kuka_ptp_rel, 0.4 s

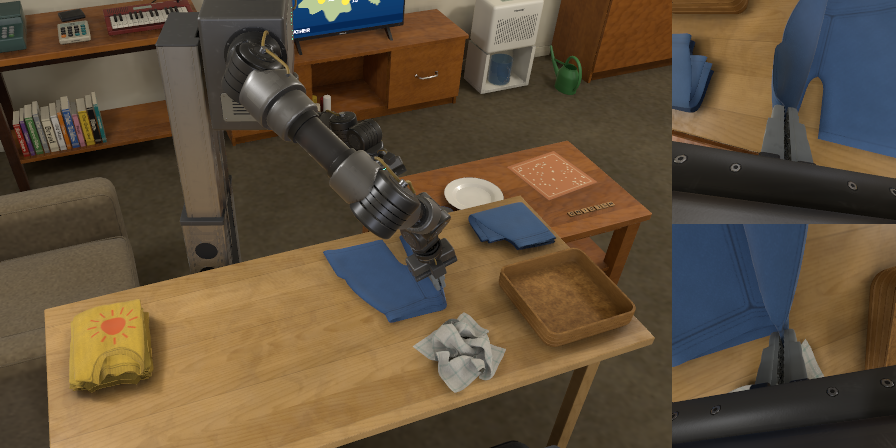R joints 64 45 -111 95 -31 -28 18, 494 -301 858, 31 11 -95, 89 32 33, 3. L joints 1 3 -44 105 -5 -64 -26, 414 -50 914, 46 -43 -77, -88 -33 -34, 3. Torso joints 924. Base. Camera 220 -1479 2037, 1 77 -64, 100 -1 0

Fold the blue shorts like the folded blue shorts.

R: PTP_REL {A1 -3.40, A2 4.47, A3 -1.18, A4 4.78, A5 10.69, A6 -4.26, A7 -6.61}
R: GRIP(3.7)
L: PTP_REL {A1 2.68, A2 3.62, A3 -21.52, A4 0.87, A5 32.42, A6 4.13, A7 -13.56}
L: GRIP(5.5)
